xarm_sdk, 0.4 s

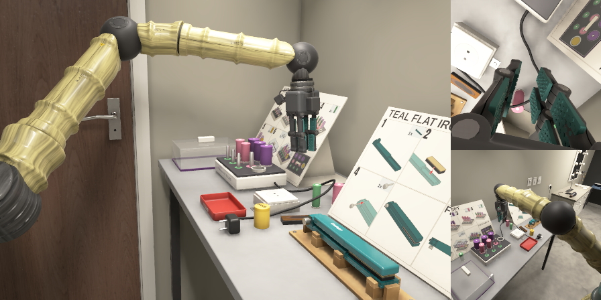R 531 -802 995, -7 -7 -100, 71 -70 0, 24. Camera -579 -791 1240, 96 18 -23, 18 -98 1
arm.set_servo_cartesian([530.9, -802.4, 995.3, 180.0, 5.5, 45.6])
arm.set_gripper_position(185)

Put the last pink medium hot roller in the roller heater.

arm.set_servo_cartesian([498.9, -843.8, 976.0, 180.0, 7.1, 28.7])
arm.set_gripper_position(181)
